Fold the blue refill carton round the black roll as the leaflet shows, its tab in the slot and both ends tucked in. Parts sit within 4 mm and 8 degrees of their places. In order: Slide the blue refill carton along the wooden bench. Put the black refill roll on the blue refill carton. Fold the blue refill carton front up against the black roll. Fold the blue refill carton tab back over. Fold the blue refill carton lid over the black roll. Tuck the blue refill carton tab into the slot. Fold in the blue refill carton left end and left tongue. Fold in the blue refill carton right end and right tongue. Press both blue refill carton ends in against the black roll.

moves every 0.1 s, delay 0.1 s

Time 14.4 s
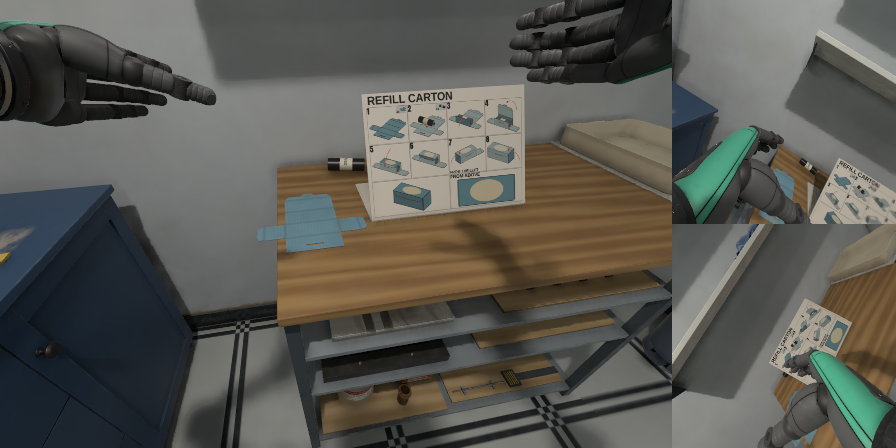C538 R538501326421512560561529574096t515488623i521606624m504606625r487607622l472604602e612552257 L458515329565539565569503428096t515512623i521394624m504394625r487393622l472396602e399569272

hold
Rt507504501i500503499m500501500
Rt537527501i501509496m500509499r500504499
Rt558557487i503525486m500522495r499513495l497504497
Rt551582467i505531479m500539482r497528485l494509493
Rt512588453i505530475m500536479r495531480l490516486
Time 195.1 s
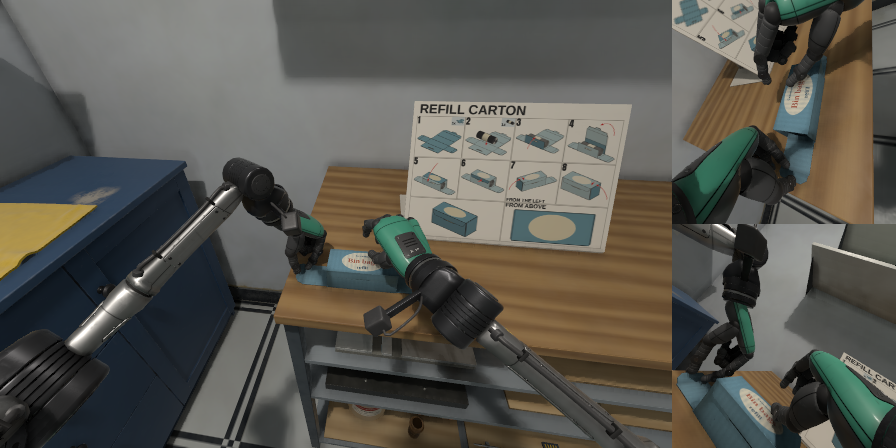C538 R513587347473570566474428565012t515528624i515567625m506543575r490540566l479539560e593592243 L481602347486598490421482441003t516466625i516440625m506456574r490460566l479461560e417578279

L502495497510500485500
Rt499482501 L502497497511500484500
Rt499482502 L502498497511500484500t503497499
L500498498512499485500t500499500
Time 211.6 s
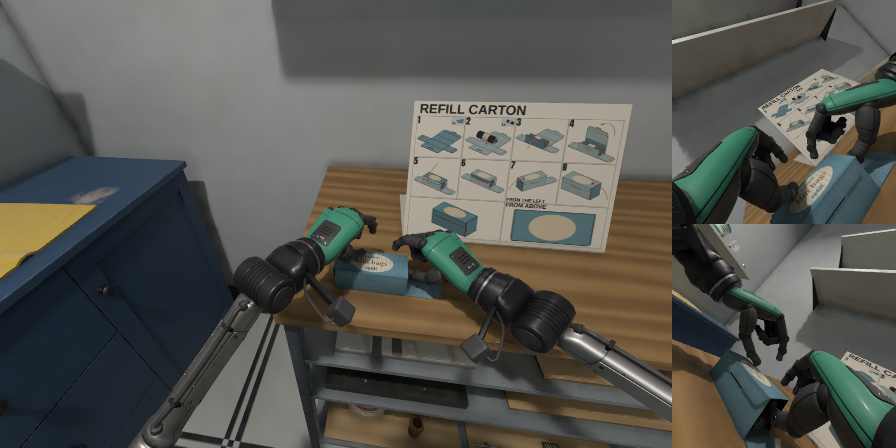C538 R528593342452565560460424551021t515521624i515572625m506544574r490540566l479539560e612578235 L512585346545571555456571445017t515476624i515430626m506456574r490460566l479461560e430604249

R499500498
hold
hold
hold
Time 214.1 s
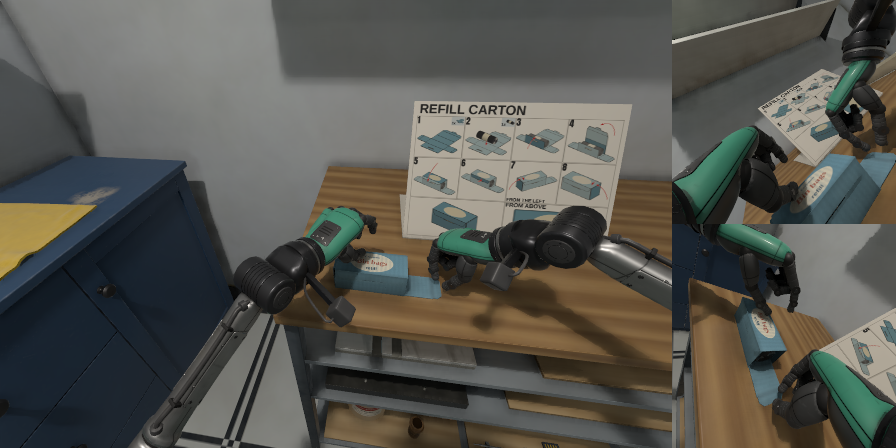C538 R545599336493599509442489581002t515534624i516559625m506544574r490540566l479539559e615562247 L512585346545571555456571445017t515476624i515430626m506456574r490460566l479461560e430604249

R498509500499500499500 L499506499
R497509501 L501509501
R498507501 L502510503
R497504501 L502509503t500504501
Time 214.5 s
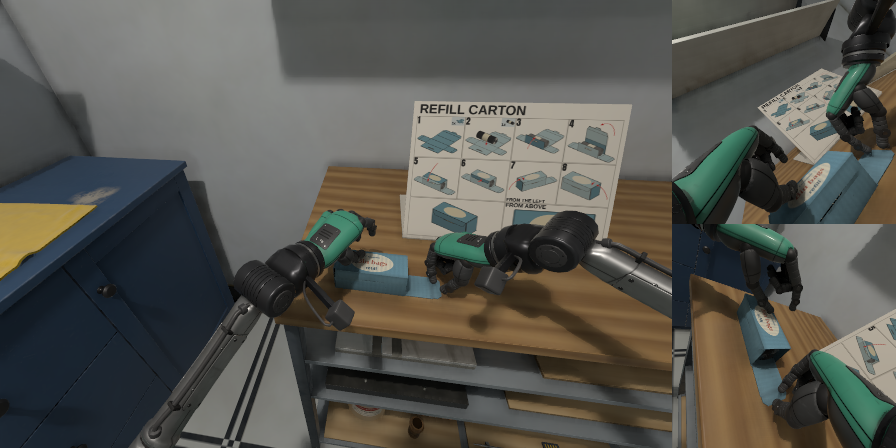C538 R544602336494599508442490581002t515534624i516559625m506544574r490540566l479539559e615564248 L512587347545570555456571445013t515471623i515430626m506456574r490460566l479461560e430604248

R495503501 Lt500508502
R493503502 Lt500510502
R493503502 Lt500512503
Rt504503499e499499502 Lt500513503
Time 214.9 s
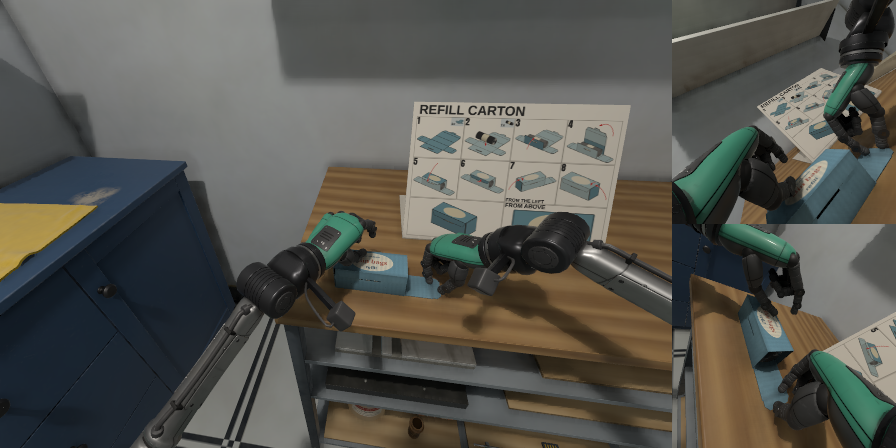C538 R542602337494599508442490581006t511530625i516559625m506544574r490540566l479539559e613564250 L512588347545570555456571446010t515469623i515430626m506456574r490460566l479461560e429604248

R496504501t506505499 Lt500515503
Rt507507499 Lt500516503
Rt508508499 Lt501517502
Rt509509499 Lt501518502
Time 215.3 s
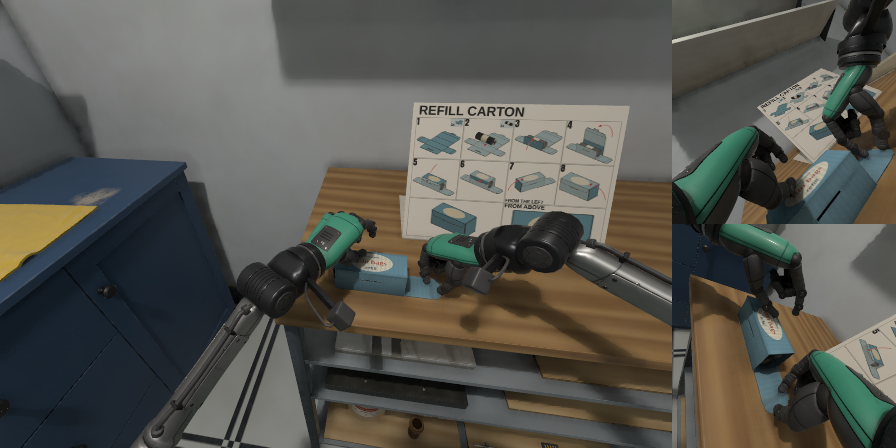C538 R542603337495600508442490581007t510529625i516559625m506544574r490540566l479539559e613564250 L512588347545570556456571446011t515470624i515430626m506456574r490460566l479461560e429604249

Rt510510498 Lt501519502
Rt510511498 Lt501520502
Rt511512498 Lt501521502
Rt511512498 Lt501522502
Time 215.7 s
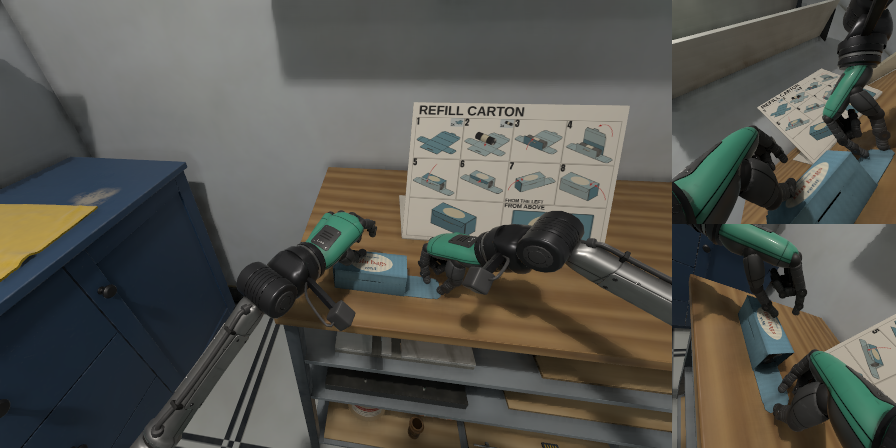C538 R542603337495600508442490581006t511530625i516559625m506544574r490540566l479539559e613564250 L512588347545570556456572446013t515471624i515430626m506456574r490460566l479461560e429604249

Rt511513497 Lt501522502
Lt502523502
Rt512514497 Lt502524502
Rt512514496i500501500 Lt502524501
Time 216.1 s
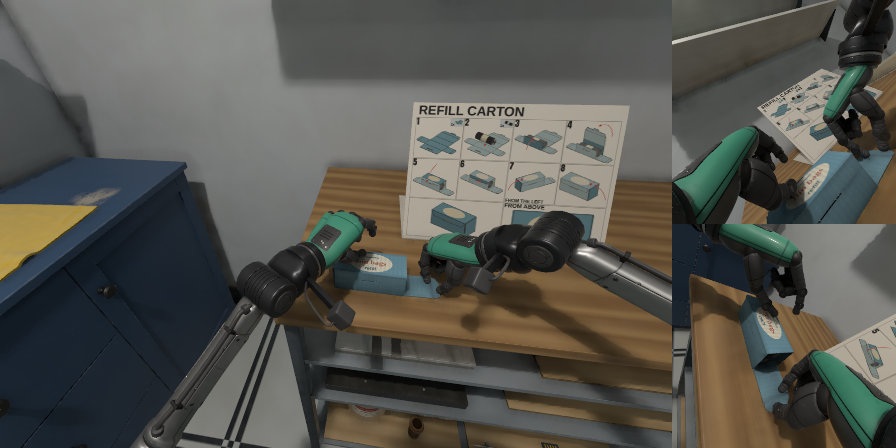C538 R542603337495600508442490581006t512531625i516559625m506544574r490540566l479539559e613564250 L512587347545570556456572446014t515472624i515430626m506456574r490460566l479461560e429604249

Rt513515496 L500509501t502525501
R496503502495500498500i500501501 Lt502525501
R497502504489500494500t513516496 Lt502526501
R495500504485500491500t512515495
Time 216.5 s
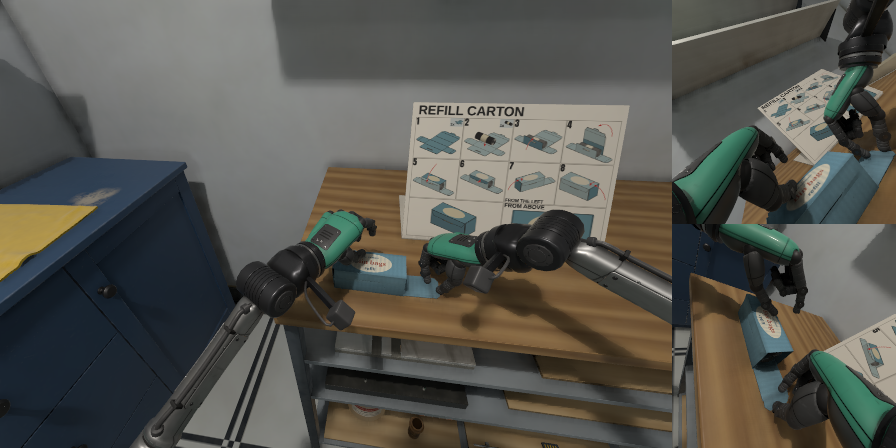C538 R542603337498600504442496581004t515532625i516560626m506544574r490540566l479539559e611563254 L511587347545570556456572446015t514473624i515430626m506456574r490460566l479461560e429604249

R495499504484500489500t511515495 Lt502526501
R495499503487500491500t510515495i499500500 Lt502527501
R495499502492500495500
R495498501500500501500
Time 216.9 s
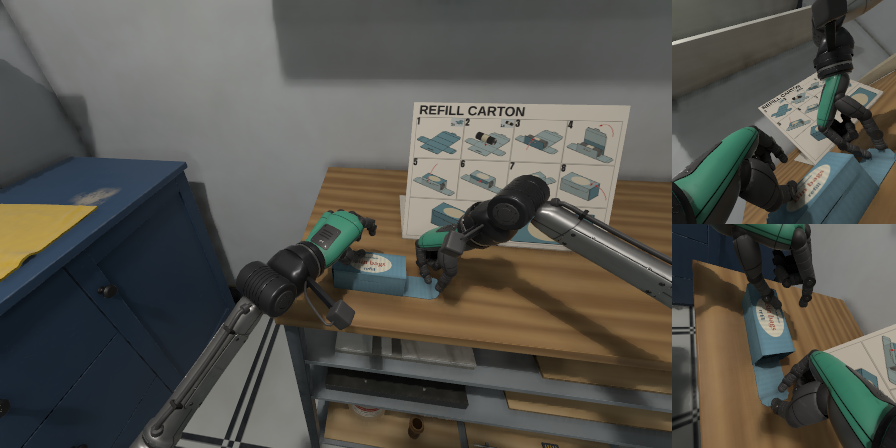C538 R542602337513598483443521579001t518536624i515560626m506544574r490540566l479539559e604561263 L511587347545570556456572446016t515474624i515430626m506456574r490460566l479461560e429604249

R496496500509500507500t506512496 Lt503528501
R496496498514500510500t505510496
R498497498515501511500t500505498
R498497499516501512500t499502499i500498499 Lt502528500
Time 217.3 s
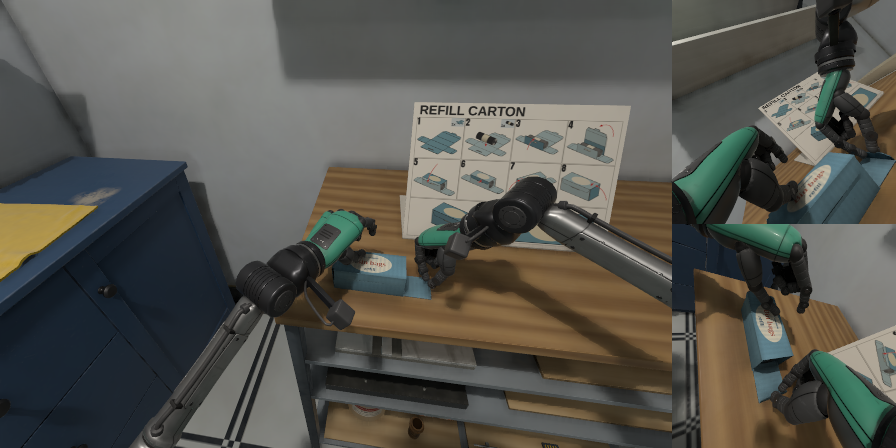C538 R541600337503600497441504581000t523544622i515561626m506544574r490540566l479539559e610563255 L512587347545569556456572446016t515475624i515430626m506456574r490460566l479461560e430604249

R499497499516500511500t494493502 Lt502528500
R501496498515500511500t493490503
R503494497515501511500t494490503
R508496496516503511500i500501500
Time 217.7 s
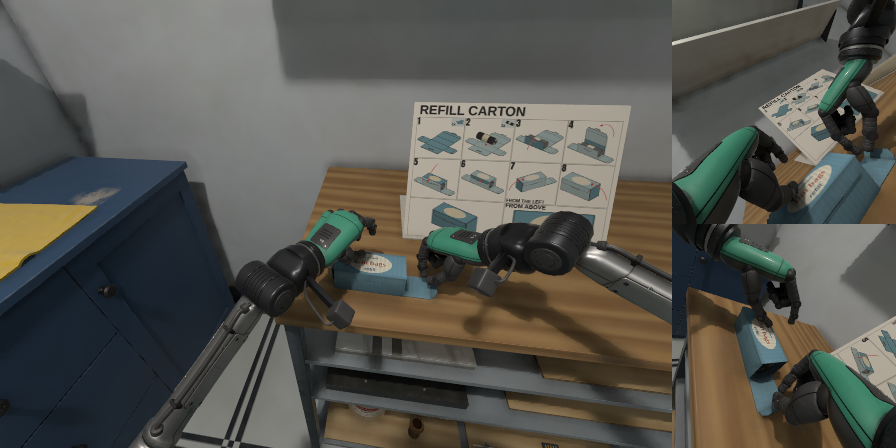C538 R540598337486597520444476579000t517538623i516559625m506544574r490540566l479539559e617564244 L512587347545569556456572446017t515475624i515430626m506456574r490460566l479461560e430604249

R513499496516504511500
R515504496516505511500
R514509496516506510500
R508512495515506509500
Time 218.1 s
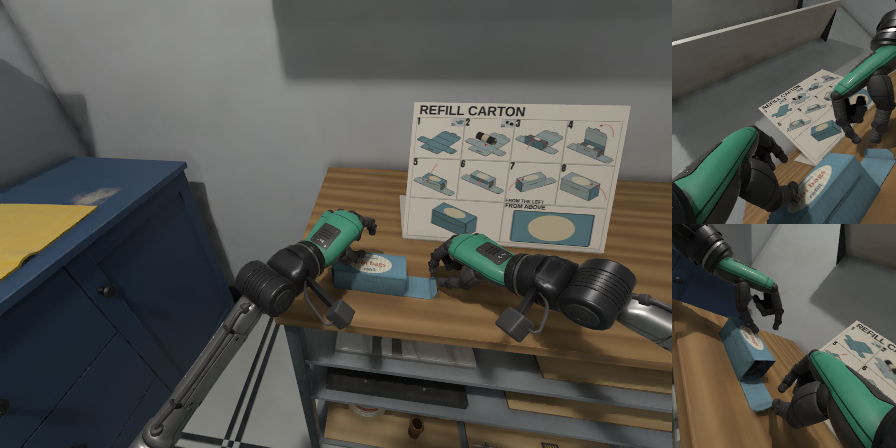C538 R545597336473586543455449573002t515534624i516559625m506544574r490540566l479539559e621565230 L512587347545569556456572446017t515475624i515430626m506456574r490460566l479461560e429604249

R504511496515507509500
R503509499511506506500
hold
R501502502
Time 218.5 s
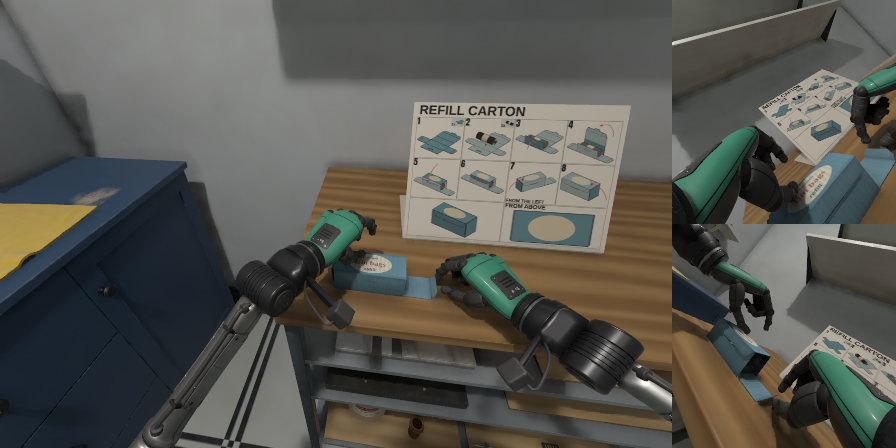C538 R546600335469574560467432566002t515534624i516560625m506544574r490540566l479539559e615577220 L512587347545570556456572446017t515475624i515430626m506456574r490460566l479461560e430604249

Lt502527500
Lt501526500
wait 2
R500502502 Lt501525501
hold
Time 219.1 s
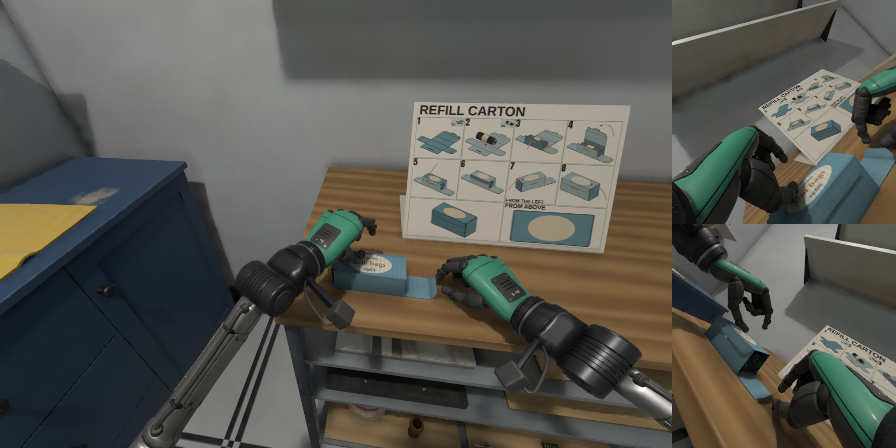C538 R547601335470574560467432566002t515534624i516560625m506544574r490540566l479539559e615578220 L512587347545570556456572446017t515476624i515430626m506456574r490460566l479461560e430604249

hold
Lt501524501
hold
R498501501502501501500
R493502500508504504500 Lt501523501
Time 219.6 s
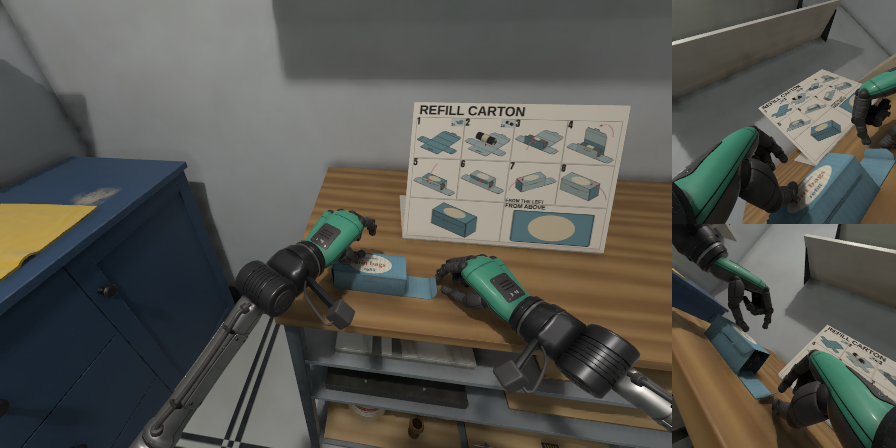C538 R546601336469572563468430564002t515534624i516560625m506544574r490540566l479539559e614579219 L512587347545570556456572446017t515476624i515430626m506456574r490460566l479461560e430604249

R490504499511507505500
R492503499508510503500
R494499501503511501500
R495493502501510500500
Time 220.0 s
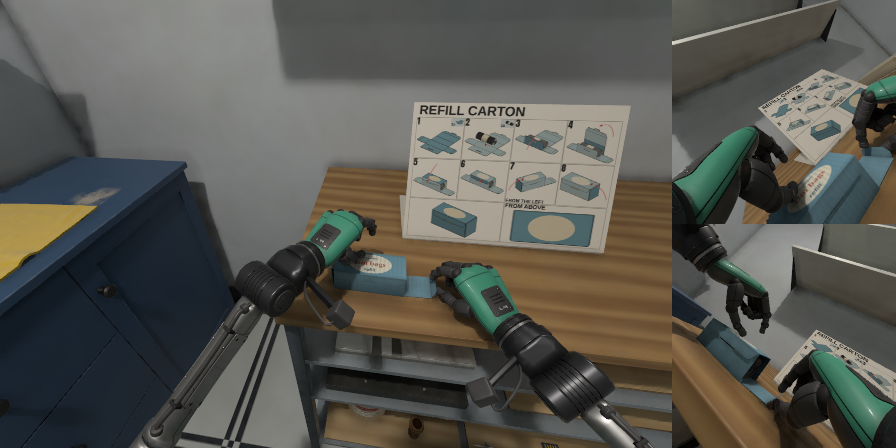C538 R543601335475564572479423561003t515534624i516560625m506544574r490540566l479539559e597595211 L512587347545570556456572446017t515475624i515430626m506456574r490460566l479461560e430604249

R495489502500508500500 Lt501523501
R494487501500507500500
R493486502500506500500
R490486503500504500500e488508507 Lt501522501
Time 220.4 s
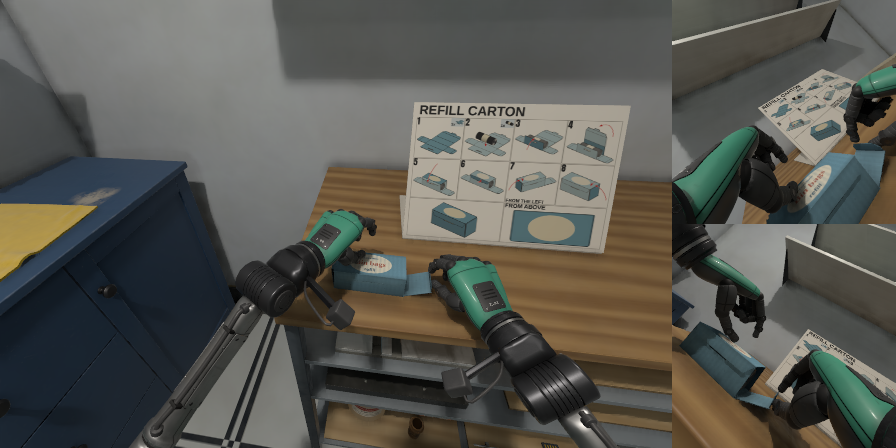C538 R541595336483564575486423562003t515534624i516560625m506544574r490540566l479539559e587601210 L512587347545570556456572446017t515475624i515430626m506456574r490460566l479461560e430604249

R488488503e494505510
R488490503e494504509
R491493503e495502507
R502498501e502498500 Lt501523502
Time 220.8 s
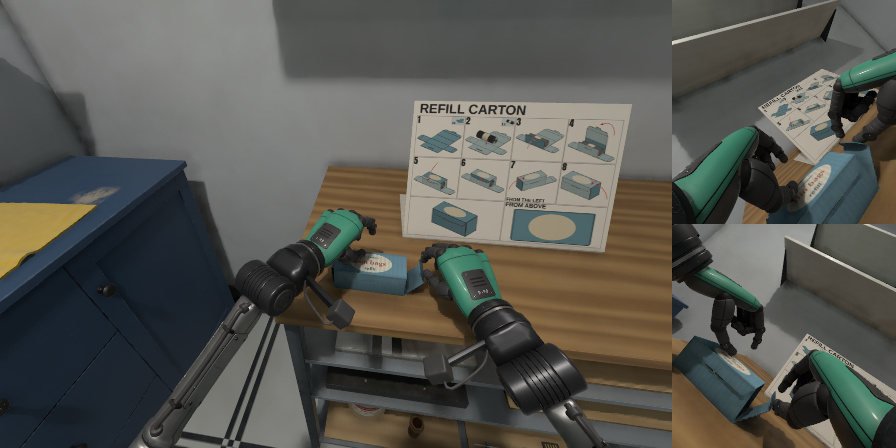C538 R536590336484564575486423563003t515534624i516560625m506544574r490540566l479539559e585603213 L512587347545570556456572446016t516475623i515430626m506456574r490460566l479461560e430604249

R513506499
R520513497
R520518498 Lt501522501
R512521499
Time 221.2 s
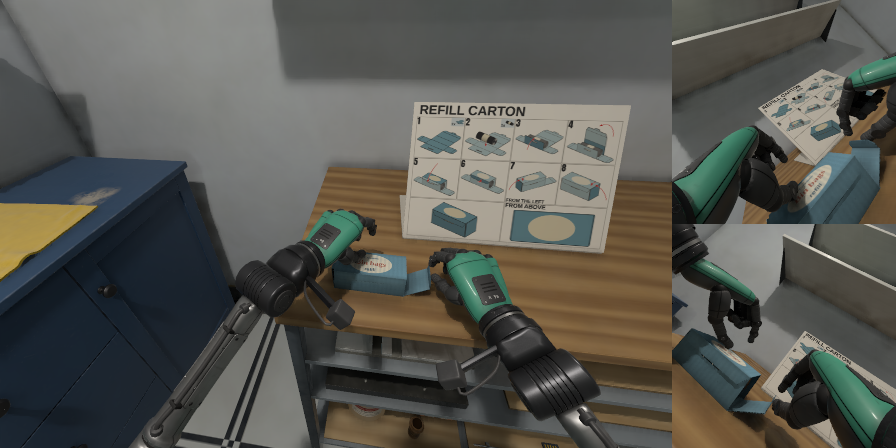C538 R543595335483564575486423562003t515534624i516560625m506544574r490540566l479539559e588601209 L511587347545570556456572446016t515475624i515430626m506456574r490460566l479461560e429604249

R503521500
R494513500
R488504500
R488494501 Lt500523501
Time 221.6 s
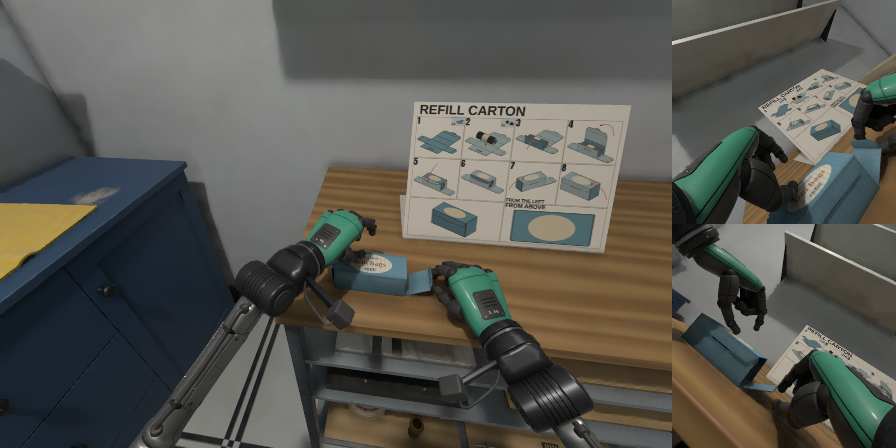C538 R541600335484564575486423562003t515534624i516560625m506544574r490540566l479539559e585602207 L512587347545570556456572446016t516475624i515430626m506456574r490460566l479461560e430604249

R490487503t500497500i499504500
R492484504
R492486504
R492490503i500501500
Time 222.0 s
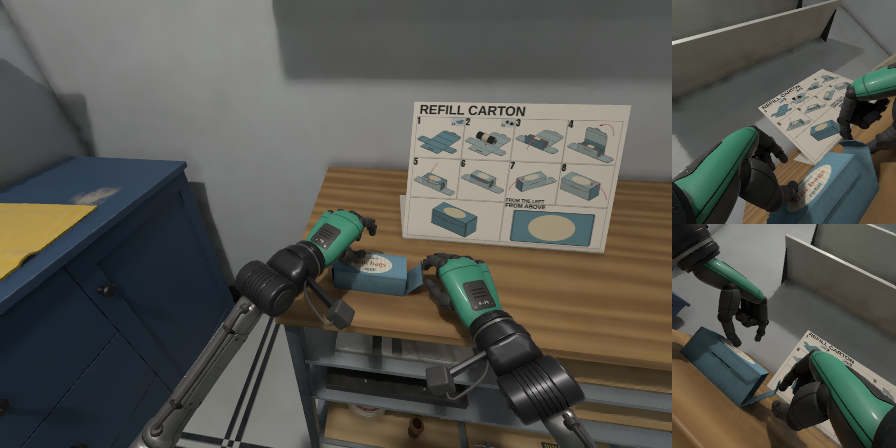C538 R537594336484564575486423563007t515531624i515563625m506544574r490540566l479539559e584603211 L512587347545570556456572446016t516475624i515430626m506456574r490460566l479461560e430604249

R493495502
R495500502
R495505502
R495508502
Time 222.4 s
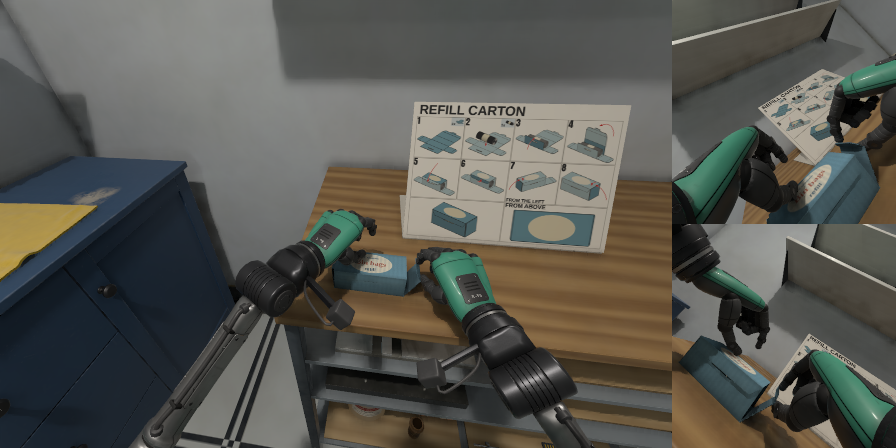C538 R535594336484564575486423563007t515531624i515563625m506544574r490540566l479539559e582604212 L512587347545570556456572446016t515475624i515430626m506456574r490460566l479461560e430604249

R494508502 Lt500524501
R494506503
R495505503
R495504502
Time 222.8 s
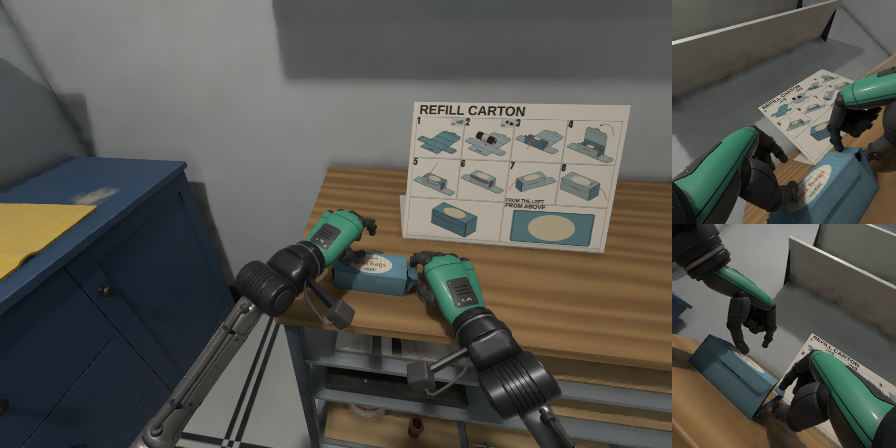C538 R533596337484564575486423562008t514531624i515563625m506544574r490540566l479539559e579605212 L512587347545570556456572446016t515475624i515430626m506456574r490460566l479461560e430604249

R495503502
R495501503
R495500503t502495500i500503500
R495498503t502492500i499507500 Lt500524501
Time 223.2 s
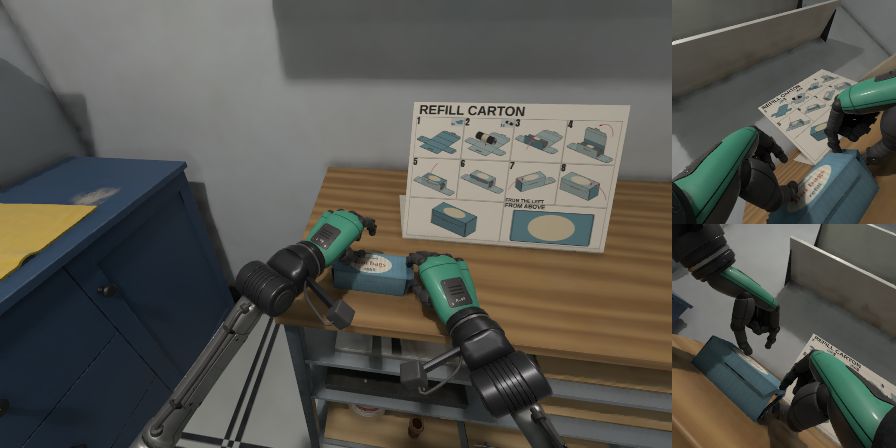C538 R531596337484564575487423563009t514530624i515563625m506544574r490540566l479539559e577606212 L511587347545570556456572446017t515475624i515430626m506456574r490460566l479461560e429604249

R495495504t503491500i500509500
R494493505t502493500i499510501
R493493504t502496500i499511501
R492494503i500511502
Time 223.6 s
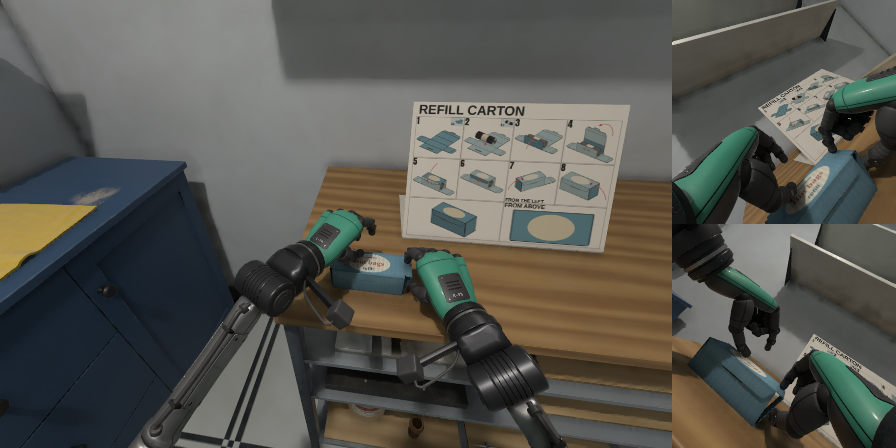C538 R529594338484564575486423563025t513518624i515573625m506544574r490540566l479539559e576606214 L511587347545570556456572446017t513475624i515430626m506456574r490460566l479461560e429604249

R495497502t503502500i500501500 Lt503524501
Rt504505500i500496500
R497499501t506507500 Lt504523501
Rt506508500i500497500
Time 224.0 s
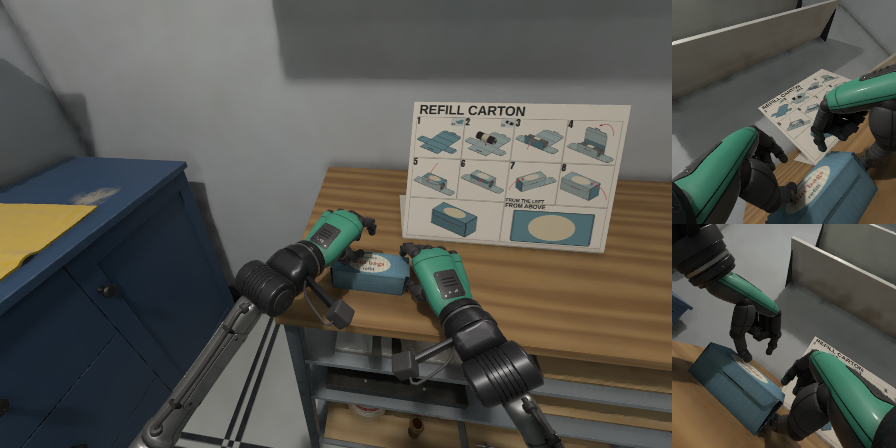C538 R528594338484564575486423563024t512518624i515571625m506544574r490540566l479539559e576606215 L511587347545570556456572446017t513475624i515430626m506456574r490460566l479461560e429604249

Rt507509500 Lt505523501
Rt507510499
R500498501t508511499
R503496501t508511499 L502510501t506523501
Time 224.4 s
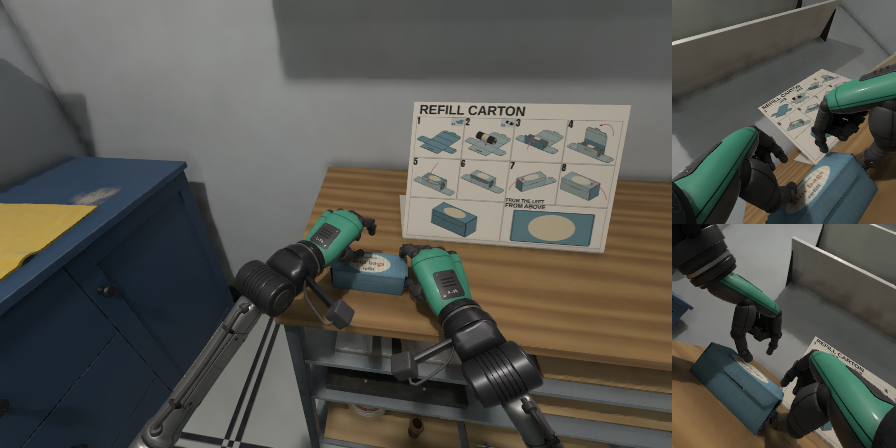C538 R529594338484564575486423563022t513519625i515570626m506544574r490540566l479539559e576606215 L511587347545570556456572446017t514475624i515430626m506456574r490460566l479461560e429604249

R504494501t508512499 L502509501
R501495502
R498496502t506509498 L502508500
R496498502t505508498
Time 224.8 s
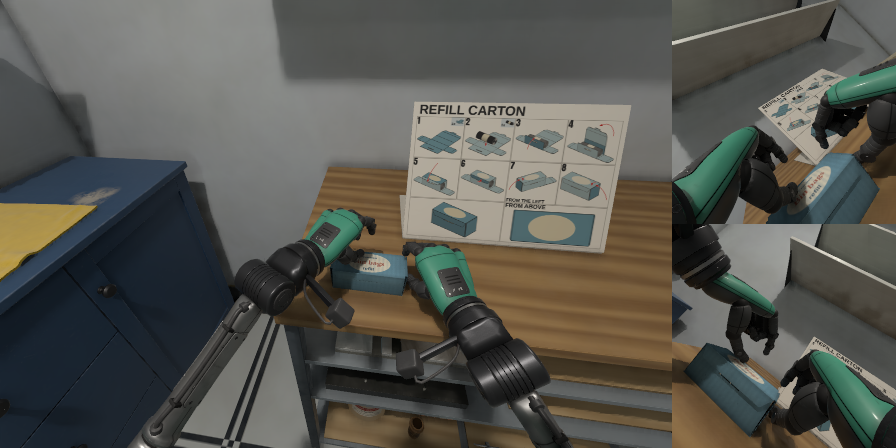C538 R530592338484564575486424563017t516525625i515570626m506544574r490540566l479539559e577606215 L511587347545570556456571446018t514476624i515430626m506456574r490460566l479461560e429604249

R496499502 Lt506521501
R496499501t504506499
R496499501
Lt505519502
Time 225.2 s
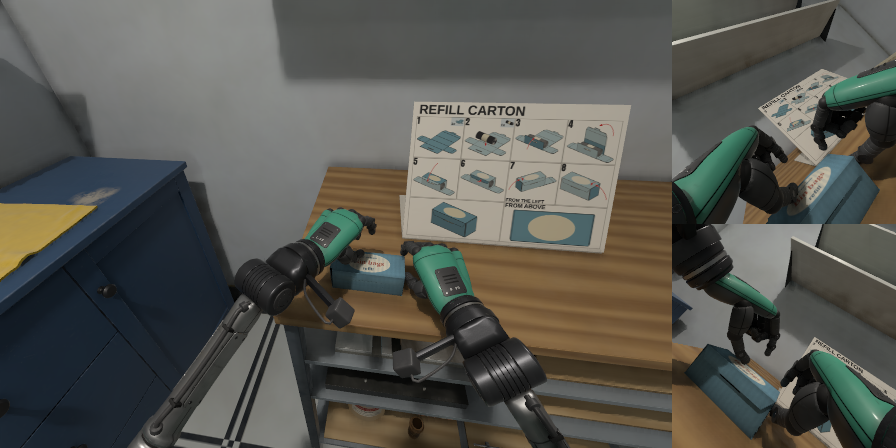C538 R529592338484564575486423563016t515526624i515570626m506544574r490540566l479539559e576606216 L511586347545570556456571446019t515477624i515430626m506456574r490460566l479461560e429604249

Rt505505499
hold
R498500502t506504499 Lt505518501
hold
R501499501t506503500 L501507500
R503498501 L500505500t505518501
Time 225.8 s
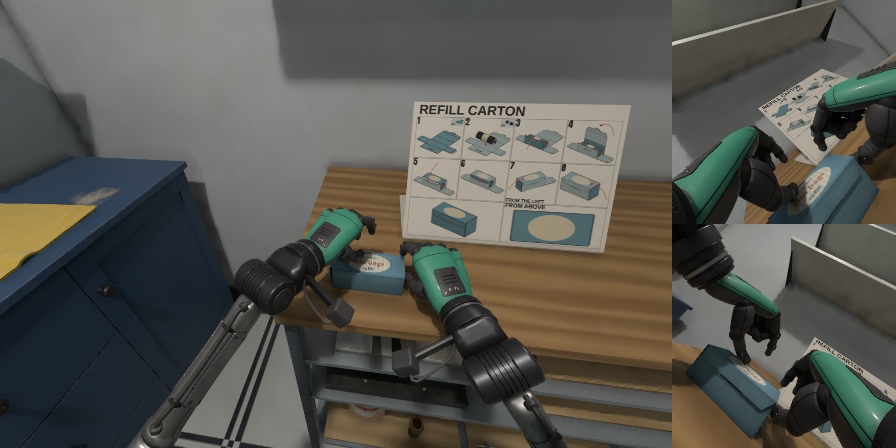C538 R529592338484564575486423563016t515526624i515570626m506544574r490540566l479539559e577606216 L511586347545570556456571446018t515476625i515430626m506456574r490460566l479461560e429604249

R503498501 L500501501t505518501
R503497502t504502500 L499498500t504517501
R503496502t502502500 L498496499t503515500
R503497501 L491494500t501511500
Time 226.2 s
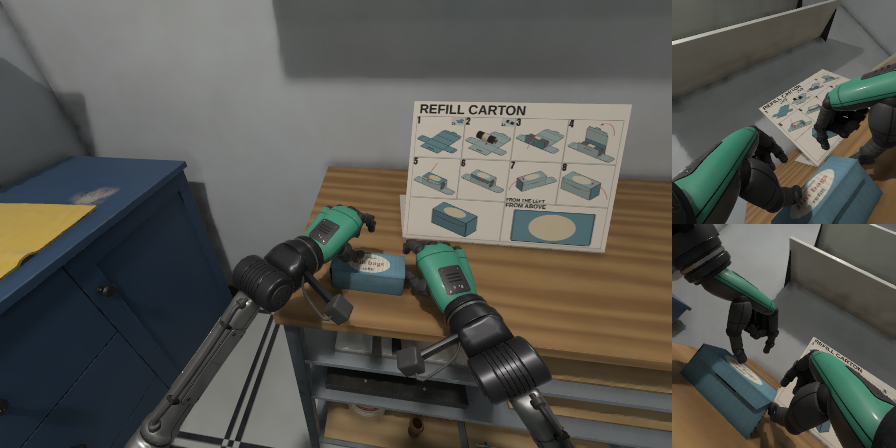C538 R530591339484564575486423563015t519526624i515570626m506544574r490540566l479539559e578605216 L511584347545570555456571445026t519484626i515430626m506456574r490460566l479461560e429604249

R503498501t499500500 L472491500500499500500t499507500
Rt497498500 L457492499502497499500t498501500
R500499500t496497500 L459501495505492496500t497489500
L470511493506489495500t497486499
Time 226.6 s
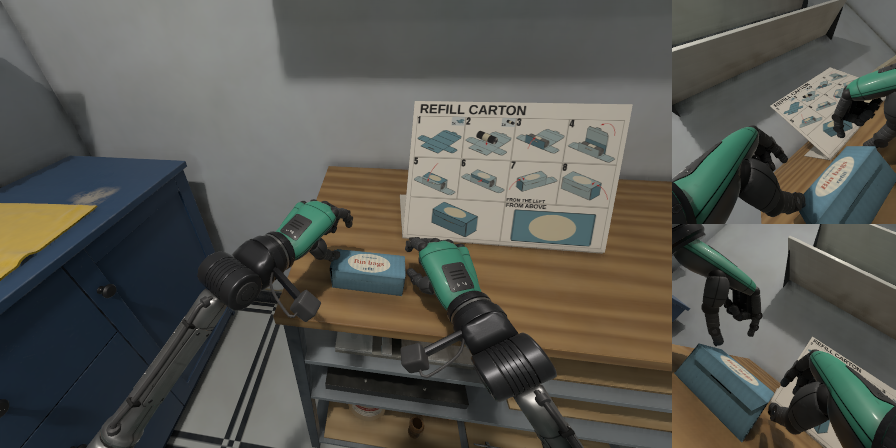C538 R531591339484564575486423563016t517526624i515570626m506544574r490540566l479539559e579605216 L497582346543568560461574445030t517488626i515430626m506456574r490460566l479461560e420603243

L485520495504492497500t498488499
R501500500t499499500 L496521498
L500515500
hold
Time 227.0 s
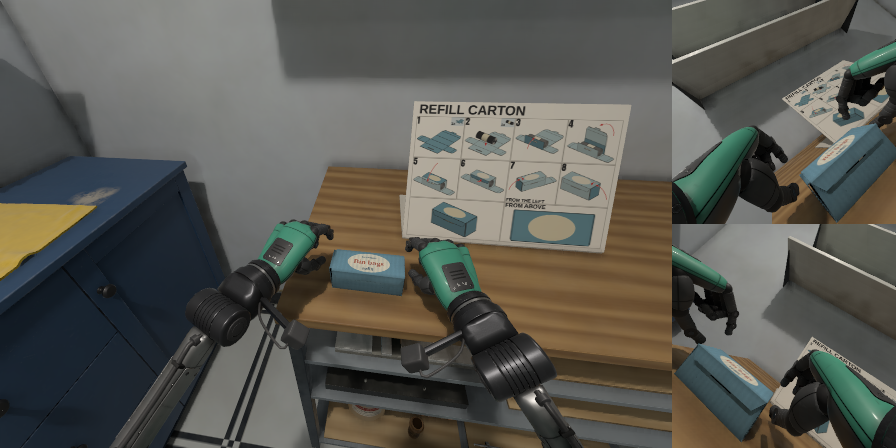C538 R531591339484564575486423563017t515524624i515570626m506544574r490540566l479539559e579605216 L492589345541564565466577445019t515477625i515430626m506456574r490460566l479461560e421605234

hold
hold
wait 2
R500500499
R500499499
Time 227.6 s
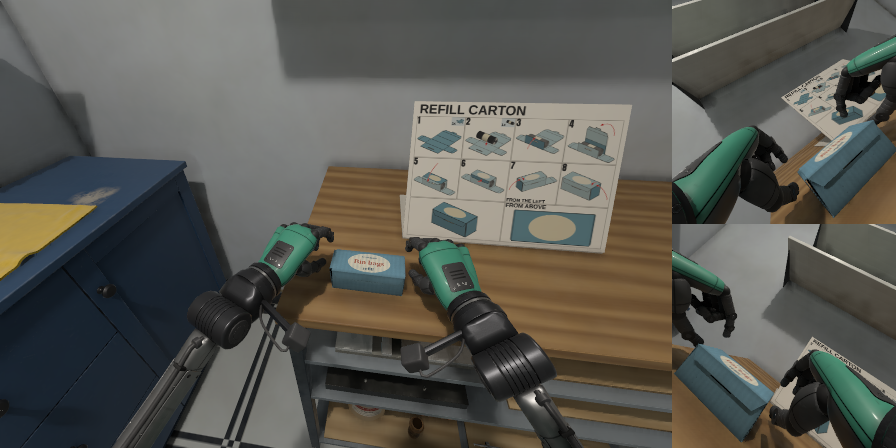C538 R531591339484564575486423563018t515524624i515570626m506544574r490540566l479539559e579605216 L492590345541564565466577445018t515477625i515430626m506456574r490460566l479461560e421605234

hold
hold
R497500500 L505502499
R494500500 L510504498
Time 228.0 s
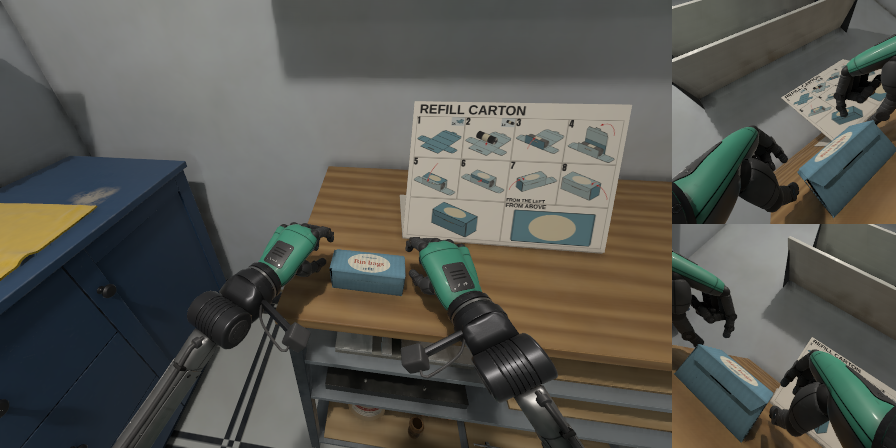C538 R530591339484564575486423563018t515524624i515570626m506544574r490540566l479539559e578605216 L494590345540564565466577445018t515477625i515430626m506456574r490460566l479461560e422605234

R493500501 L510503498
R494500501 L508501498
R494500501 L506500499t500499500
R494500501 L505500499500500500500
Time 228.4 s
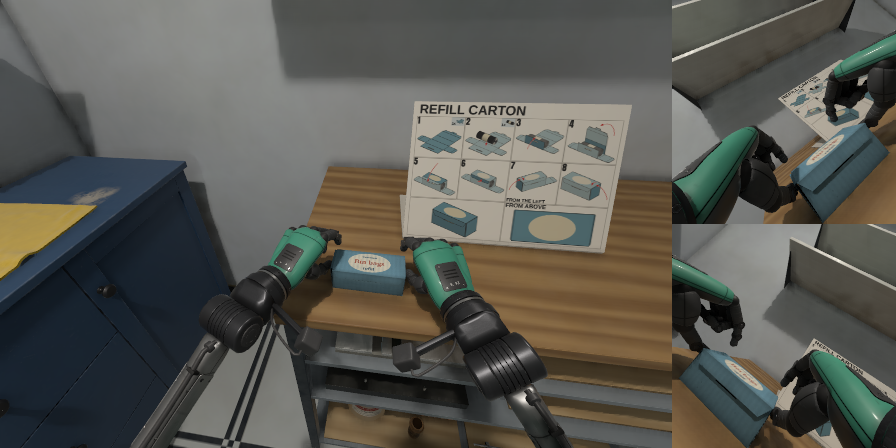C538 R528590339484564575486423563018t512523624i515570626m506544574r490540566l479539559e576606217 L497591344540564565466577445018t512477624i515430626m506456574r490460566l479461560e425606234

Lt503499500
Rt505501500 L502500499
Rt506501500 Lt506499500
Rt507502500 Lt506498500
R499500500t508499501i500503500 L501500500t507500500i500498500
R503500500t509492501i500508500 L497500501t508507500i500493500
R508500499t509484500i500513500 L491499503t508514500i499487500
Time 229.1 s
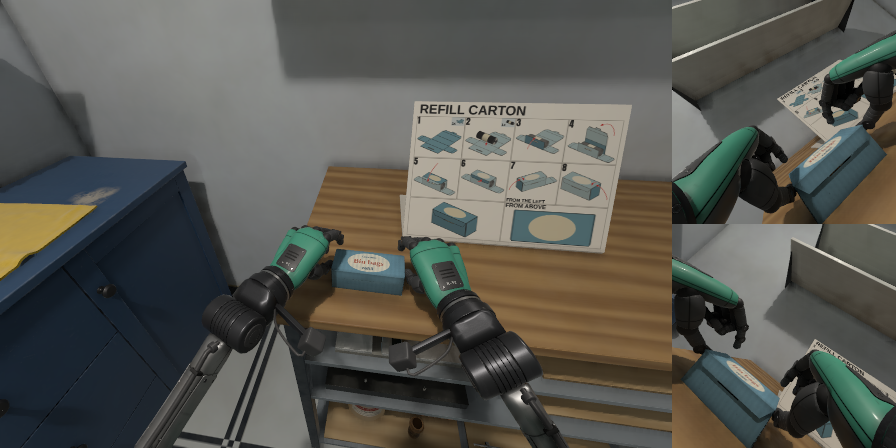C538 R528590339484564575486423563020t512522624i515572626m506544574r490540566l479539559e576606217 L497591344540564565466577445019t512477624i515429626m506456574r490460566l479461560e425606234

R514497497498499500500t508478499i500515500 L485496503499500500500t507521499i499484499
R518492496t503483499 L481491503498501501500t502517499
R521488496498498500500t496495500 L479489502498501502500t497507500
R521489496497498499500t494502501 L479489502498501502500t495499500
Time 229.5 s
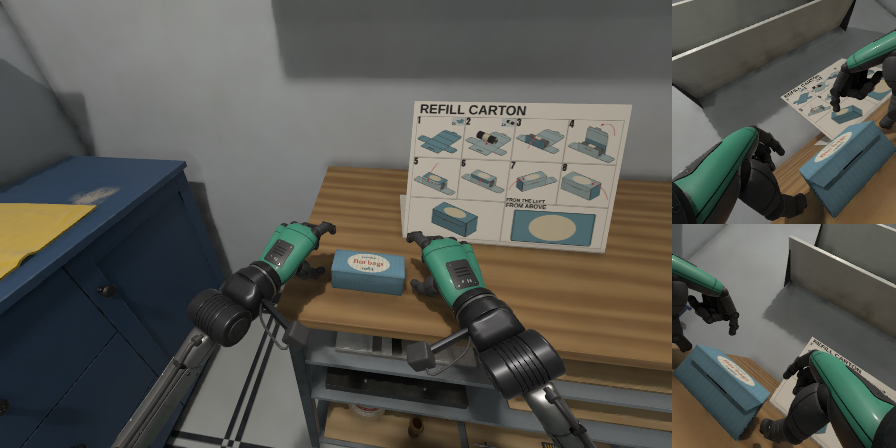C538 R534588338483566574485424564049t521502624i515587626m506544574r490540566l479539559e586602217 L490588345540566564465575444047t520497624i514413625m506456574r490460566l479461560e417603236

R521489495497498499500 L480488503498502501500t496497501
R520490495497498499500t498503500 L480489503498502501500
R520489496497498500500 L479489502498501501500
R519490496497499500500 L480489502498501501500
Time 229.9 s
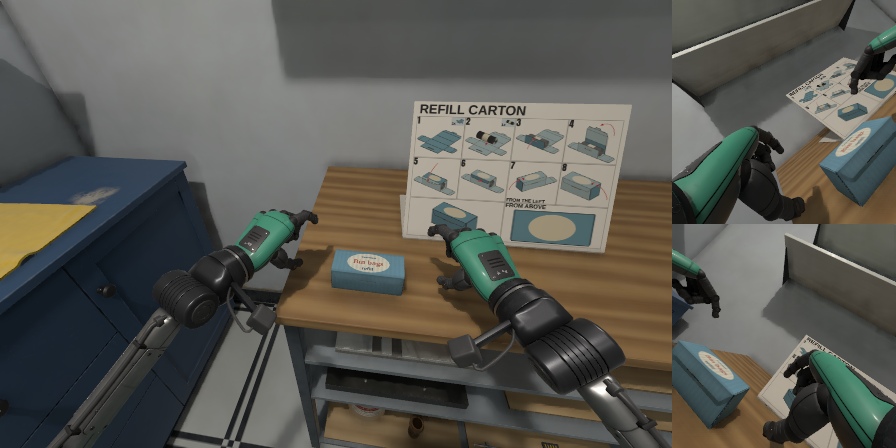C538 R543584336481569570482428567045t515505625i515588626m506544574r490540566l479539559e598595217 L481584346540569561462573443046t515495625i514412625m506456574r490460566l479461560e407597239

R516492496498499499500 L484491502498501502500
R511494497 L489494502
R506496499 L494496501
hold
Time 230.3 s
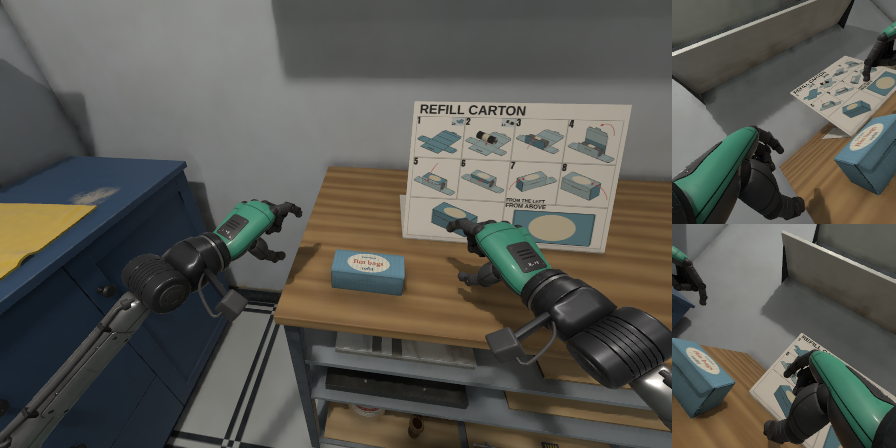C538 R549581335481571568481429568045t515506624i515588626m506544574r490540566l479539559e604590216 L475581347539571559460571442045t515495625i514412625m506456574r490460566l479461560e401593240

hold
hold
hold
hold
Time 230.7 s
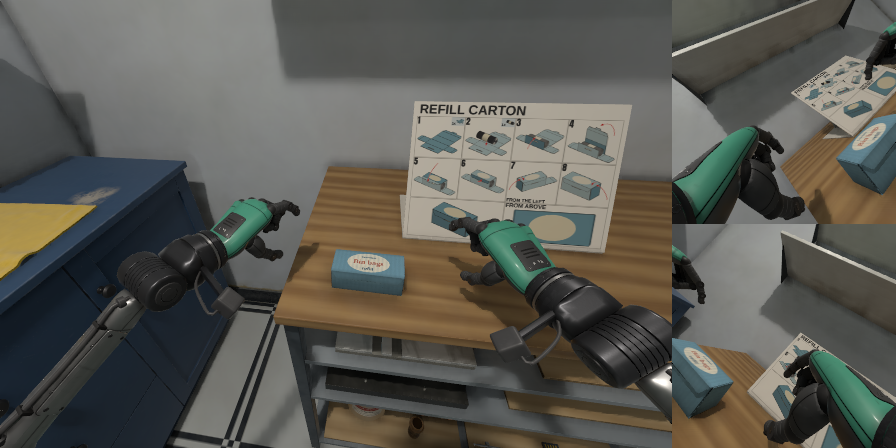C538 R549581335481571568481429568045t515506624i515588626m506544574r490540566l479539559e604590216 L475581347539571559460571442045t515495625i514412625m506456574r490460566l479461560e401593240

hold
hold
hold
hold
